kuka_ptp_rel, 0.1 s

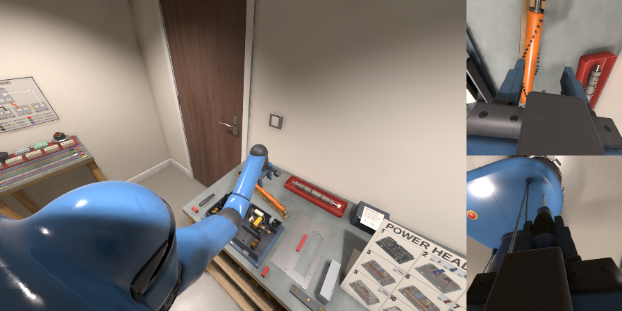R joints 4 -42 108 0 -66 1, 140 -220 617, 0 0 -100, -9 -100 0, 30. L joints 15 41 74 9 -99 64, 698 342 940, 30 -7 -95, 92 -24 31, 54. Torso joints 634. Base. Head 40 36. Camera 98 56 1576, 62 52 -59, 64 -77 0

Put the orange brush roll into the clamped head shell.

R: PTP_REL {A1 -0.25, A2 0.07, A3 -0.03, A4 -0.02, A5 -0.08, A6 0.26}
R: GRIP(0.1)
L: PTP_REL {A1 -0.73, A2 -1.60, A3 0.52, A4 -0.22, A5 1.06, A6 0.93}
